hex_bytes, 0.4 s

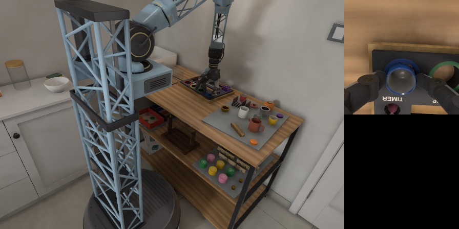R 291 663 1307, 1 100 0, -60 1 80, 40, tips 0 -34 176, 30 96 176, 0 30 177, -30 99 175. Base. Camera 1499, 3 55 83, 100 -5 0

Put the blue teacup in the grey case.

801800807800800800B428007638248008008008008D2835800800800800800800
